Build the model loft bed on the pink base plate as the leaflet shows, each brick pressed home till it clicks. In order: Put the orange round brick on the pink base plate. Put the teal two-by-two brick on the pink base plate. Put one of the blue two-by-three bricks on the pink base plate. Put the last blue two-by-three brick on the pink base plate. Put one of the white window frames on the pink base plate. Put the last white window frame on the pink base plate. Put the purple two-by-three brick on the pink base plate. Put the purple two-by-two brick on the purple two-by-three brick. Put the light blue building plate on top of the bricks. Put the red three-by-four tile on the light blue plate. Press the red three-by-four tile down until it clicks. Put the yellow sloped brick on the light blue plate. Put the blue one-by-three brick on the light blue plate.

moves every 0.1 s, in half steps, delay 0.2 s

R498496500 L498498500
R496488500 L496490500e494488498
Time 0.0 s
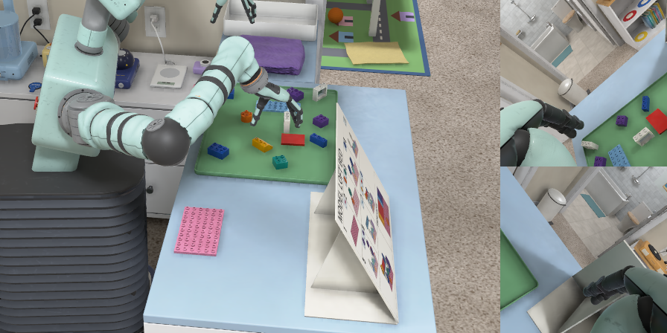C537 R519752633500600500600500509081t513490603i518589604m503590605e462721564 L492728715500600500400500491080t513510603i518411604m503410605e448703783

R494472500500500498500e496480502 L492472500500500498500e480464499
R492454500e492462504 L490454500e472444497
R492444500e492452506 L490446500e472438495
R496446500e494452508 L494446500e478442493
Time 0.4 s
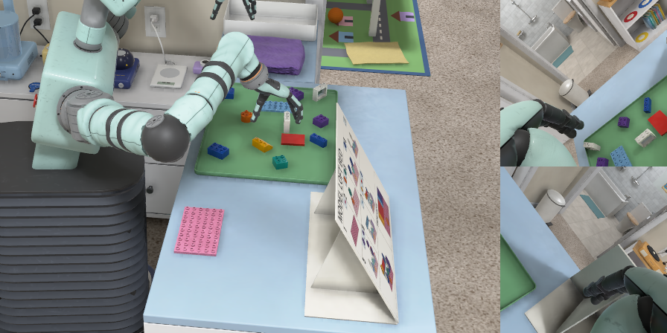C537 R519746633501600500600499509081t513490603i518589604m503590605e461716564 L492722715501600500400501491080t513510603i518411604m503410605e444695782

R500454502e494456508 L500452500e484448493
R504464502e494460506 L506462502e488454494
R504474500e494462506 L506474502e492460496
R502488500500500500500e498476504 L504488500500500500500e496472498
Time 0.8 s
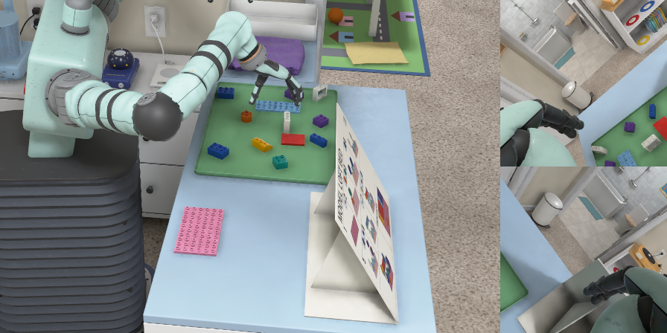C537 R518736633500600500600500509081t513490603i518589604m503590605e459705566 L492712715500600500400500491080t513510603i518411604m503410605e439682781

R500498502 L500498500
hold
hold
R498494500500500500500
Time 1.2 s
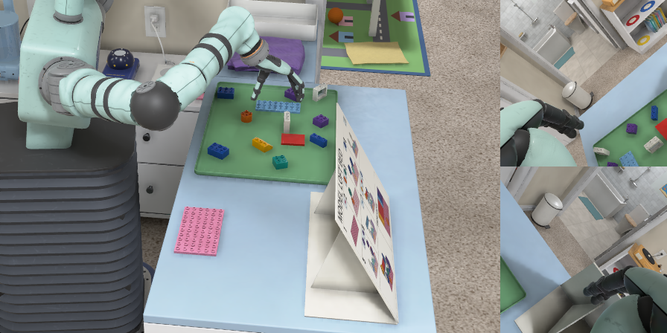C537 R519735633500600500600500509081t513490603i518589604m503590605e458702566 L492711715500600500400500491080t513510603i518411604m503410605e438678780

hold
R496490496502504500500
R502484492504510502500
R509472482510520506500
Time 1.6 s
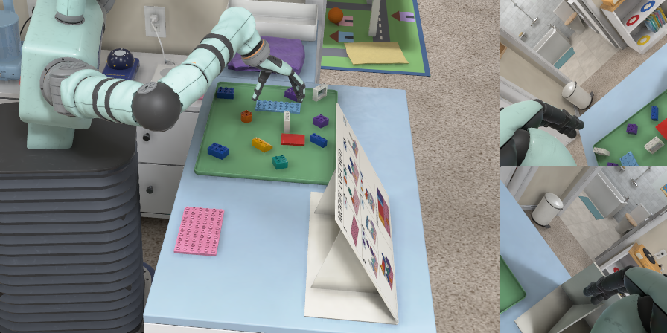C537 R519735632500600501600500508081t513490603i518589604m503590605e458702566 L493711715500600500400500491080t513510603i518411604m503410605e438679781

R517460471514530510500
R523452461518538511500
R527446457522544511500
R527446453524548513500
